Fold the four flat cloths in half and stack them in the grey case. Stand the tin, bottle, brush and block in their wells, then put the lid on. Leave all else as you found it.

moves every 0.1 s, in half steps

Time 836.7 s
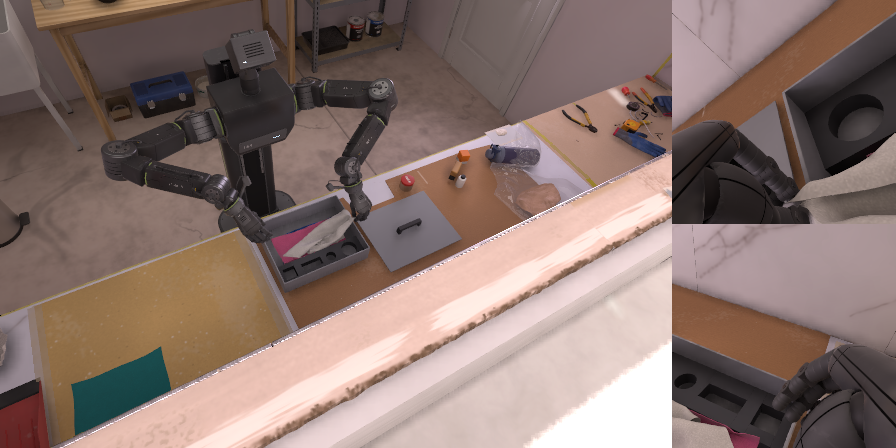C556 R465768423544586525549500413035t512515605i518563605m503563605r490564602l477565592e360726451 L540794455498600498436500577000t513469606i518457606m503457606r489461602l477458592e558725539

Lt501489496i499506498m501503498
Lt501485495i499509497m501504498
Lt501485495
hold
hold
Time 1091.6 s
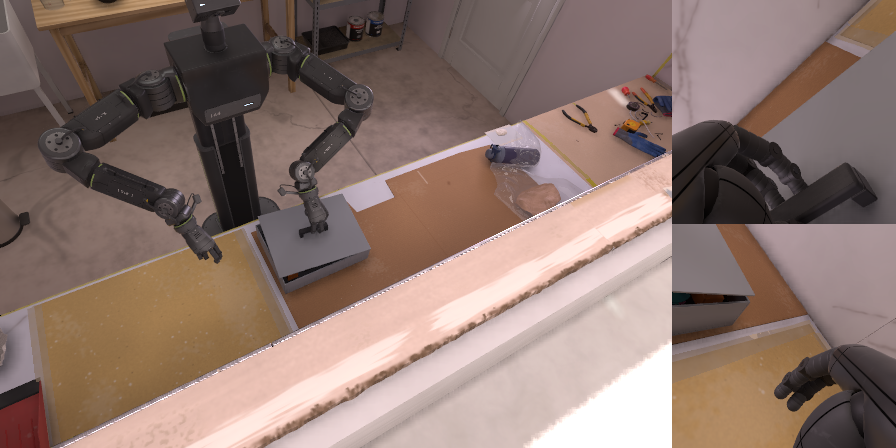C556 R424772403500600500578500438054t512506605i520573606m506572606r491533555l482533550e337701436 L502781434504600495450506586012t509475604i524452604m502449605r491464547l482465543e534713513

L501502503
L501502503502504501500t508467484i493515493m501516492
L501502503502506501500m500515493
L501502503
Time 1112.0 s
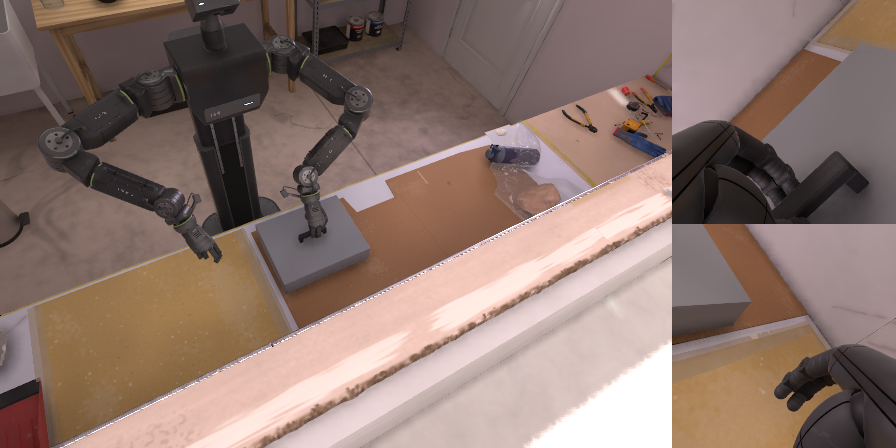C556 R423772403500600500578500438054t512506605i520573606m506572606r491533555l482533550e337701436 L502787434502600494460507591013t513474604i520449605m506449605r491464547l482465543e534716514

hold
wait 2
L501510503
L501506503502500501500
L501502503
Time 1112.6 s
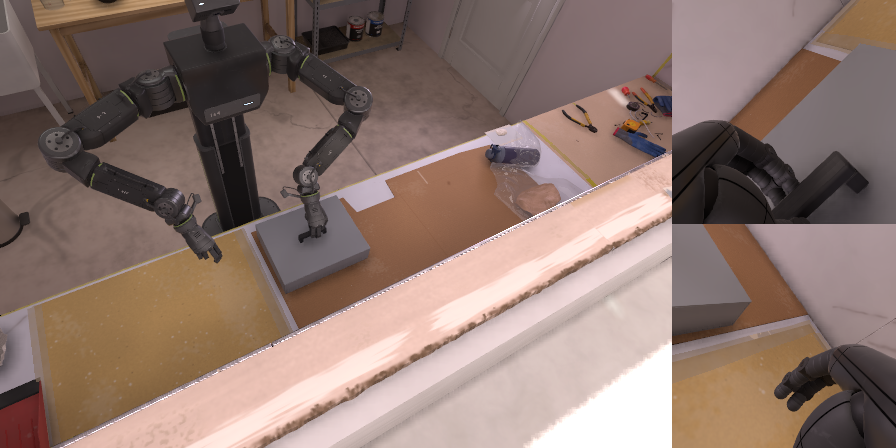C556 R423772403500600500578500438054t512506605i520573606m506572606r491533555l482533550e337702435 L502787434502600494460506591013t513474604i520449605m506449604r491464547l482465543e534716514

L501500503502500501500t502487496i499506498m500505498
L501500503t501496499i500502500m500502500
L501498503t500501500i500499500m500499500
Lt500501500i500499500
Lt500501500i500498500m500498500
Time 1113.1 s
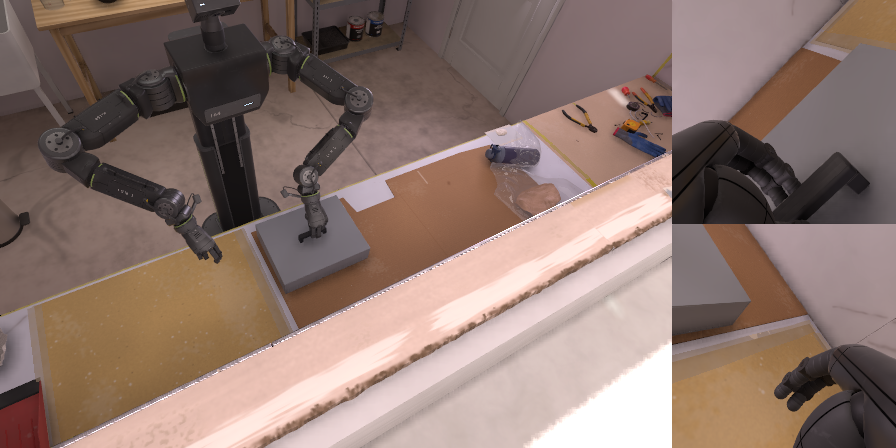C556 R424772403500600500578500438054t512506605i520573606m506572606r491533555l482533550e337702436 L502787434502600495460505591017t513477604i520447605m506448605r491464547l482465543e535715514

Lt500502500i500498500m500498500
Lt500505500i500494500m500493500r500501501l500500501
Lt500507500i500492500m500491500r500500503l500500502
Lt500505500r500501505l501502504
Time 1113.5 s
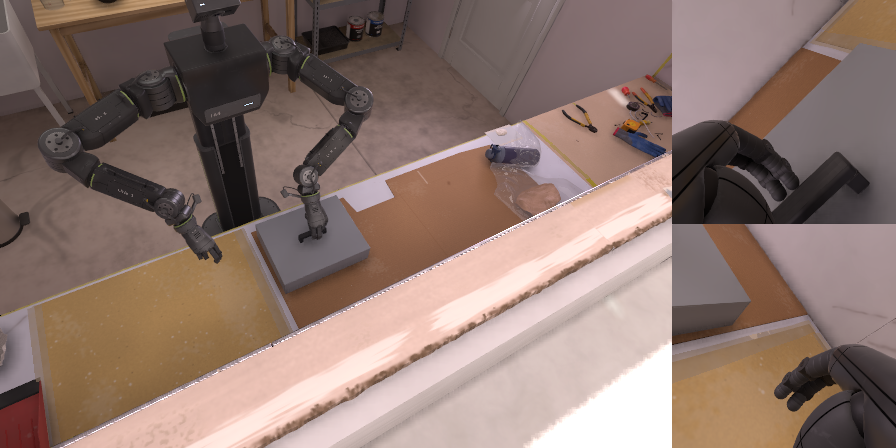C556 R424772403500600500578500438054t512506605i520573606m506572606r491533555l482533550e337701436 L502787434502600495460505591028t512481604i520441605m506442605r491464548l481465544e535715514

Li500496500r500501503l500501503
Lr500502503
Lr500502503l500500501
Lt500503500i500498500m499497500l500500501
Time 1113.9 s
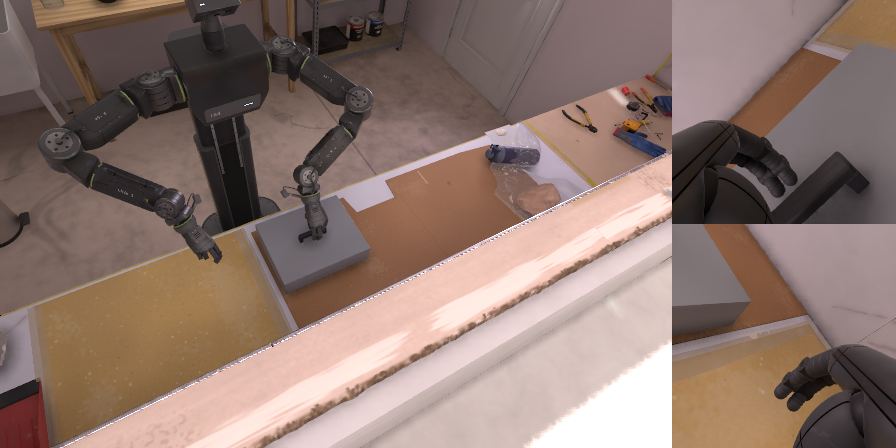C556 R424772403500600500578500438054t512506605i520573606m506572606r491533555l482533550e337701436 L502787434502600495460505591034t512484604i520437605m506438605r492467554l481466547e535715514

Li500497500m499496500r500500502l500500501
Lt500503500l500500501
Ll501501502
Ll501501502
hold
L500498504
hold
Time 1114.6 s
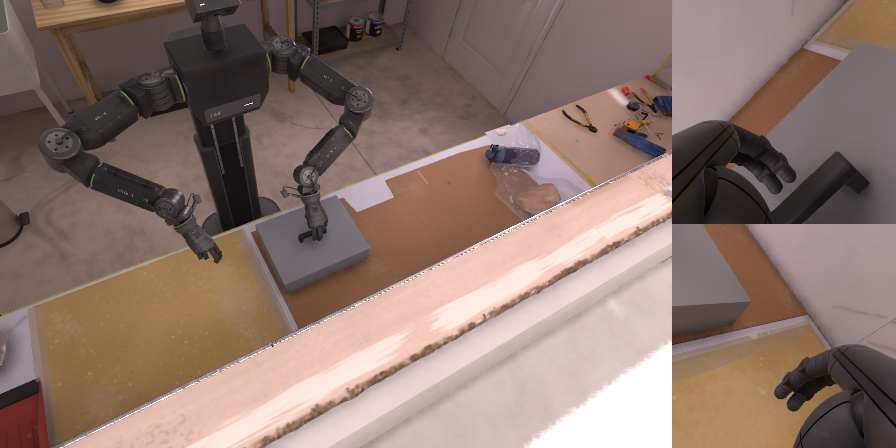C556 R424772403500600500578500438054t512506605i520573606m506572606r491533555l482533550e337701436 L502787434502600495460505591040t512487604i520435605m505434605r492467555l482467550e535715514

hold
hold
R499498502 L501488503t500501500i500499500m500499500
Rt500498500i500502500m500502500 L501478503t500503500i500497500m500497500
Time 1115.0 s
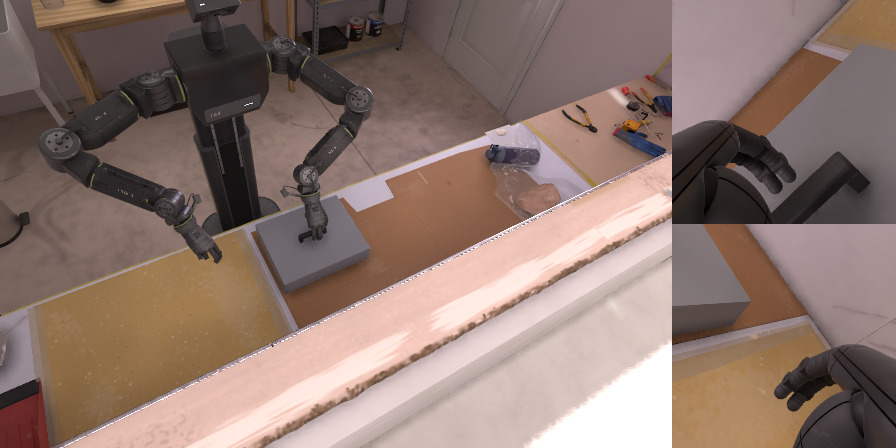C556 R423772403500600500578500438055t512506605i520573606m506572606r491533555l482533550e337701436 L502786434502600495460505591041t512488604i520434605m505434605r492467555l482467550e535715514

L501464503i500497500
Rt500497500i500503500m500504500 L501452505i500497500
L508442514498502499500t500505500i500495500m500495500e516462516
Rt500496500i499503500m500503500 L518438527498504499500t501503500i500498500m500498500
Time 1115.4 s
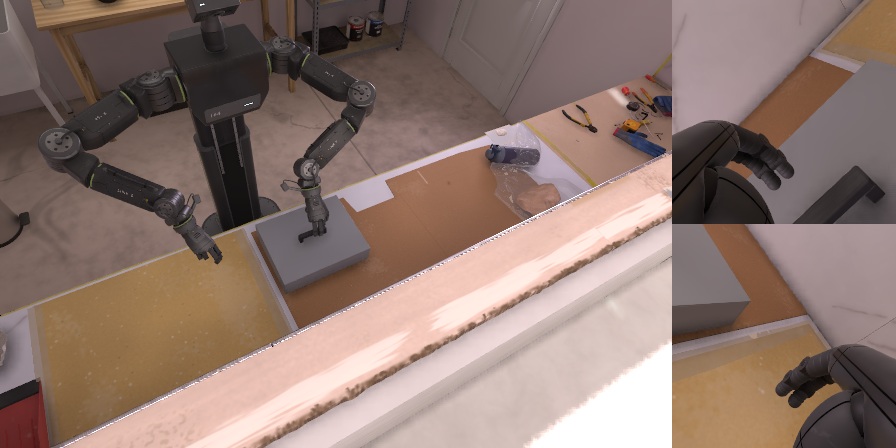C556 R423772402500600500578500438061t512503605i520576606m506576606r491533555l482533550e337701436 L503778435502600494460506592050t512492604i520429605m505429605r492467555l482467550e536711516

L528440543498506499500t501507500i500494500m500493500
R500498504t500497500i500503500m500503500 L535448554498508499500t500502500i500498500m500498500
L538460560501508498500t500506500i500493500m500494500
Rt500497500i500503500m500503500 L539470563501508498500t500502500i500498500m500498500
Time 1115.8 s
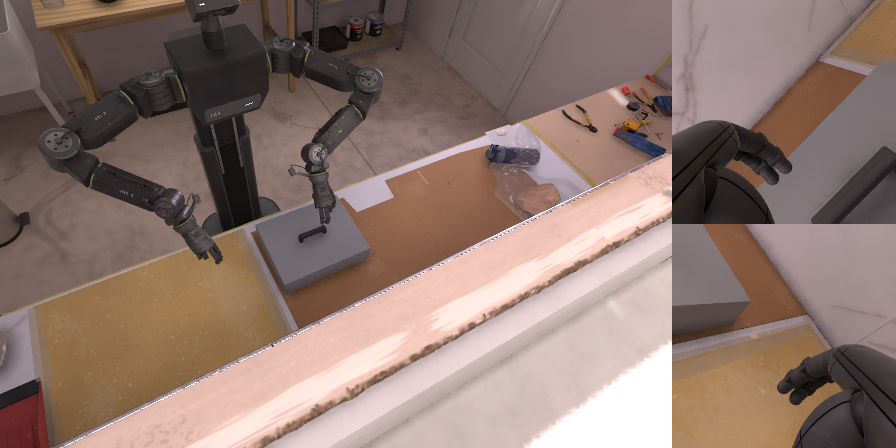C556 R423772403500600500578500438068t512499605i520580606m506579606r491533555l482533550e337701436 L508770444503600493464507593061t513497604i520424605m505424605r492467555l482467550e542705525

L538478565500508500500t500507500i500494500m500494500
Rt500497500i500503500m500503500 L538482565500508500500t500502500i500498500m500498500e522482576
L539484568502508501500t500506500i500494500m500494500
Rt500497500i500502500m500503500 L537484571502508501500t500502500i500498500m500497500
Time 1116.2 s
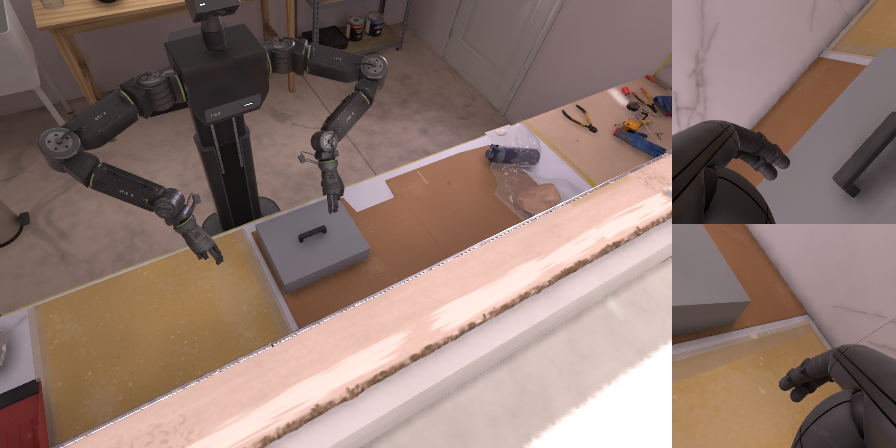C556 R423772403500600500578500438075t512496605i520584606m506582606r491533555l482533550e337702436 L515767454502600493468507595072t513503605i520418605m505419605r492467555l482467550e546703538

L537486574502508501500t500505500i500495500m500495500
Rt501497499i500502499m499503499 L538488577502508501500t500503500i500498500
L539492579504508500500t500504499i500496499m500495500
Rt500497499i500503499m500504500 L538494581504508500500m500497500
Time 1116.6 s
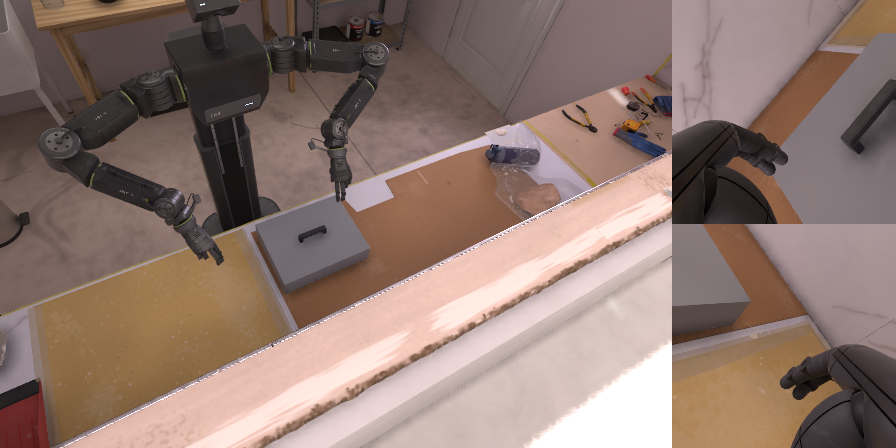C556 R423772403500600500578500438080t513493604i520585605m505585605r491533555l482533550e337702436 L520766465502600494472506596080t512507604i520415605m505414605r492467555l482467550e547701554

L533494576504506500500t500503499i500496499m500497500
Rt500499500i500501500m500501500 L529494569503506502500t500501500i500499500m500499500
Rt500498500i500502500m500502500 L523498556t500502500i500498500m500498500
L516498543502504501500t500502500
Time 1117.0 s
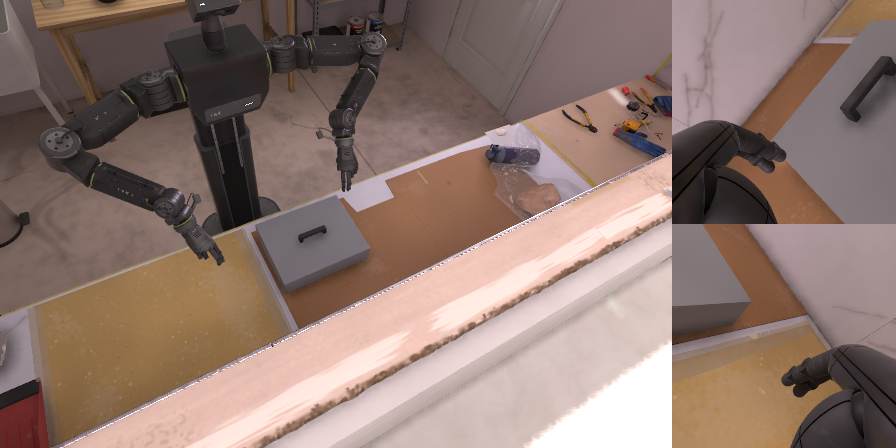C556 R423772403500600500578500438081t513491604i520588605m505588605r491533555l482533550e337702436 L525765476501600496476504597081t512509604i520412604m505412605r492467555l482467550e546702569

L511500525
hold
hold
hold
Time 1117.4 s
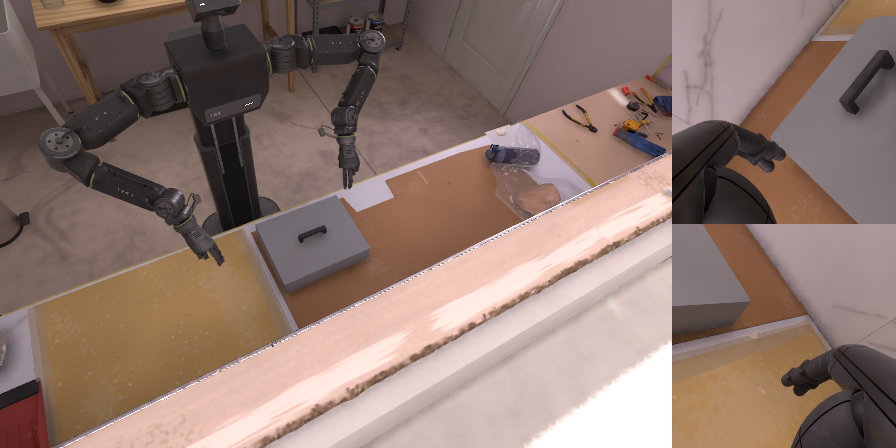C556 R423772403500600500578500438081t513490603i520588605m505590605r491533555l482533550e337702436 L527765479501600496477504597081t512511603i520410604m505411605r492467555l482467550e545702573

hold
hold
L498498503
hold
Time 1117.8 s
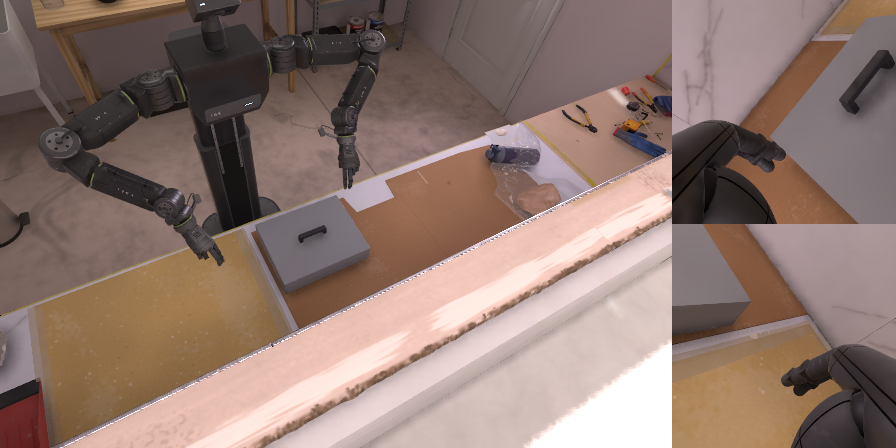C556 R423772403500600500578500438081t513490603i520588605m505590605r491533555l482533550e337702436 L527765479501600496477504597081t512511603i520410604m505411605r492467555l482467550e545702573

hold
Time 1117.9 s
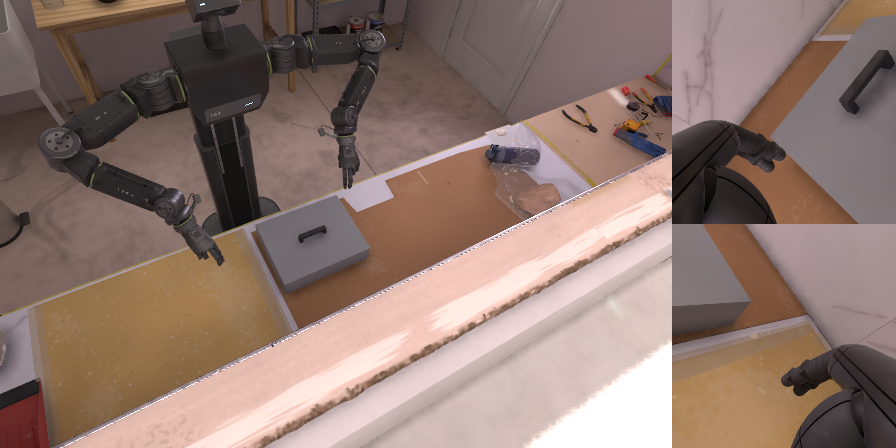C556 R423772403500600500578500438081t513490603i520588605m505590605r491533555l482533550e337702436 L527765479501600496477504597081t512511603i520410604m505411605r492467555l482467550e545702573

hold
hold
hold
hold
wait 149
done
